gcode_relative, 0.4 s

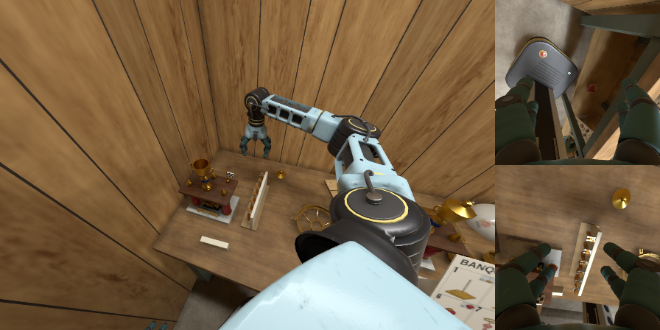R 489 -439 1000, 0 0 -100, -74 -68 0, 68, tips 18 -42 131, 19 42 131, -19 42 131, -19 -42 131. L 239 170 787, 11 -37 -92, 67 -65 35, 112, tips 19 66 131, 19 -66 131, -19 -66 131, -19 66 131. Base. Head -42 45. Camera 112 -56 1454, 53 -47 -71, -67 -74 0

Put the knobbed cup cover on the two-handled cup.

T1 G91 G1 X-21.0 Y-60.9 Z-69.6 A0.4 B0.4 C-11.9 S68.0
